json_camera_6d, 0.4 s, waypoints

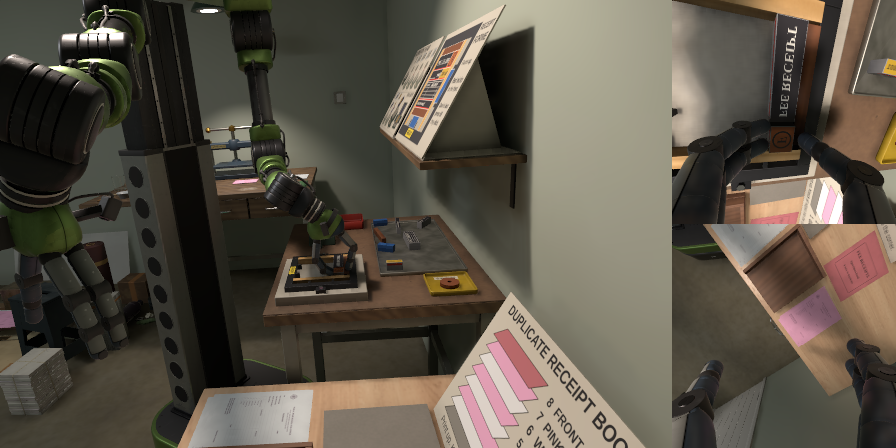R -295 110 476, 7 95 29, 86 9 -50, 126, tips 0 -75 146, 12 74 147, -12 74 147. L 7 109 1090, 29 92 27, 96 -27 -9, 30, tips 0 24 145, 12 -23 147, -12 -23 147. Base. Camera 473, -7 -96 -29
{"right": {"position": [-0.295, 0.110, 0.476], "rotation": [0.503, -0.285, 0.816, 0.861, 0.087, -0.501], "gripper": 0.126, "thumb": [0.000, -0.075, 0.146], "index": [0.012, 0.074, 0.147], "middle": [-0.012, 0.074, 0.147]}, "left": {"position": [0.007, 0.109, 1.090], "rotation": [0.008, -0.283, 0.959, 0.958, -0.272, -0.088], "gripper": 0.030, "thumb": [0.000, 0.024, 0.145], "index": [0.012, -0.023, 0.147], "middle": [-0.012, -0.023, 0.147]}, "base": [0.000, 0.000, 0.000]}

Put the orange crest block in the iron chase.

{"right": {"position": [-0.295, 0.110, 0.476], "rotation": [0.503, -0.286, 0.816, 0.861, 0.087, -0.501], "gripper": 0.126, "thumb": [0.000, -0.075, 0.146], "index": [0.012, 0.074, 0.147], "middle": [-0.012, 0.074, 0.147]}, "left": {"position": [0.001, 0.098, 1.087], "rotation": [0.007, -0.288, 0.958, 0.973, -0.219, -0.073], "gripper": 0.030, "thumb": [0.000, 0.023, 0.145], "index": [0.012, -0.023, 0.147], "middle": [-0.012, -0.022, 0.147]}, "base": [0.000, 0.000, 0.000]}
